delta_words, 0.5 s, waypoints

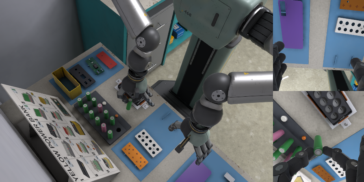R 29 862 482, -8 99 -8, 99 9 12, 13, tips 0 -17 144, 23 85 142, 0 14 146, -23 85 142. L 221 812 294, 0 100 0, -69 0 72, 123, tips 0 71 145, 23 -69 147, 0 -69 147, -23 -69 147. Base. Camera 968, 5 85 52, 100 -6 0

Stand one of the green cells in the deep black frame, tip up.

R right 39 down 7 away 61 tipnear 3 ccw 5 tipleft 4 close 13t500510496i500504497m500484494r500504497 L right 0 close 1t500500500m500500500 B500500500
